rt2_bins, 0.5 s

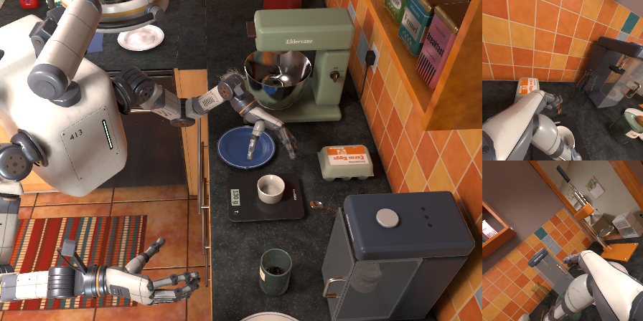R 512 -94 279, 15 98 -11, 98 -13 12, 96, tips 15 -12 123, 21 106 124, 4 106 125, -13 107 122, -28 104 102. L 416 343 165, 54 -55 -64, -71 -70 1, 96, tips 15 12 123, 21 -105 124, 4 -106 125, -13 -107 122, -28 -105 102. Camera 921 -368 1112, -44 50 -75, 75 66 1

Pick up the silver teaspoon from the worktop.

0 128 128 128 128 128 128 0 128 128 128 128 128 128 128 128 128 128 128 128 128 128 128 128 128 128 128 128 128 60 128 128 128 123 128 127 129 175 99 129 177 105 132 170 124
